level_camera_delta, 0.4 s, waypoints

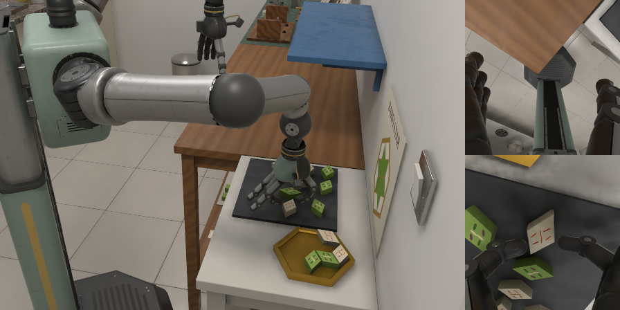R 161 707 929, 2 100 -1, -99 1 -11, 33, tips 0 -26 129, 23 100 131, 0 24 131, -23 101 131. L -48 468 1322, 0 100 0, 37 0 -93, 126, tips 0 76 145, 23 -74 147, 0 -74 147, -23 -74 147. Base. Camera 741, 1 52 86, 100 -2 0

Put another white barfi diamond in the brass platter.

R501508498500500500497t500502500i500502498m500498500r500502498 L500500500500500500500 B500500500
